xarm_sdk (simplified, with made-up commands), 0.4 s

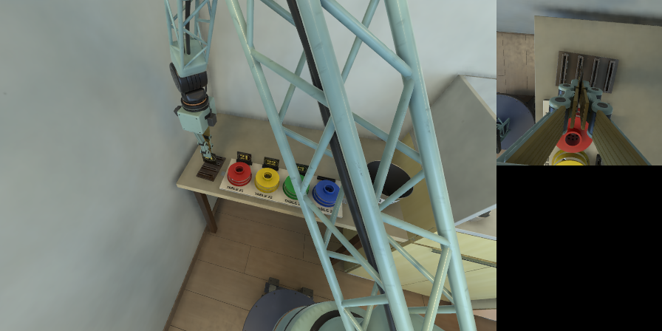R 552 547 135, 1 0 -100, 100 -6 1, 3. Base. Camera 53 230 758, 60 16 -79, 26 -97 0
arm.set_servo_cartesian([552.1, 546.6, 134.8, 179.6, -0.2, 86.5])
arm.set_gripper_position(13)
base.move(0.0, 0.0, 0.0)

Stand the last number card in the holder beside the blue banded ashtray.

arm.set_servo_cartesian([552.2, 447.8, 174.9, 179.8, 0.0, 89.6])
arm.set_gripper_position(0)
base.move(-0.1, 0.1, 0.0)
